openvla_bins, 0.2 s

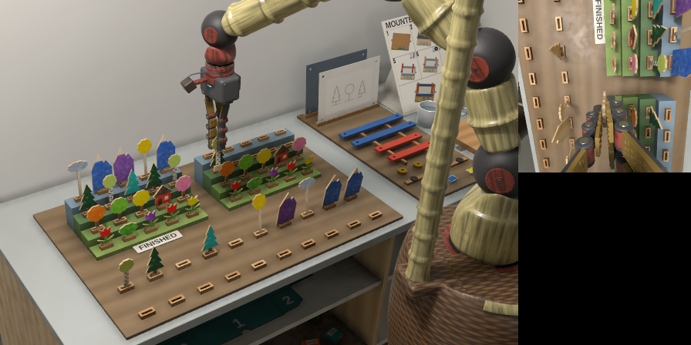R -94 -73 1802, -4 84 54, -58 -46 68, 3. Base. Camera 1155, 4 -84 -55

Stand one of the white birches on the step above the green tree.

138 111 159 128 128 128 0 128 128 128
